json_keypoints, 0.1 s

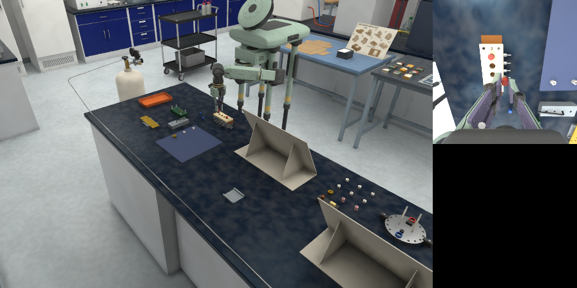R 584 142 118, -1 0 -100, 100 -2 -1, 12. Base. Camera 1719 1460 1027, -54 -63 -56, -76 65 0
{"arm": {"points": [585.2, 142.5, 238.3, 568.1, 142.3, 118.4, 600.5, 141.6, 118.2]}, "base": [0.0, 0.0, 0.000]}

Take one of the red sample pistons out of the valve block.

{"arm": {"points": [628.0, 117.6, 222.3, 618.0, 118.0, 102.3, 638.0, 117.6, 102.3]}, "base": [0.0, -0.1, 0.000]}
